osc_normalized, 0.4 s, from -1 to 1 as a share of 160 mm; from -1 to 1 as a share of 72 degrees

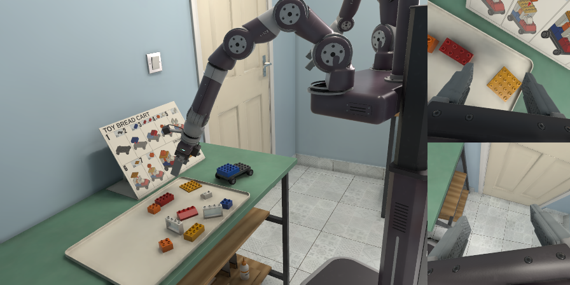R 447 -257 383, 67 14 -73, 53 -78 34, 94. L 487 479 109, 43 18 -89, 54 -83 9, 76. Base. Camera -484 1069 611, 74 -58 -35, -64 -76 -9

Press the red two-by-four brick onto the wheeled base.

[0.000, 0.005, 0.001, -0.002, 0.000, 0.000, -1.00, -0.169, 0.460, -0.109, 0.118, -0.113, -0.271, -0.62, 0.000, 0.000, 0.000]
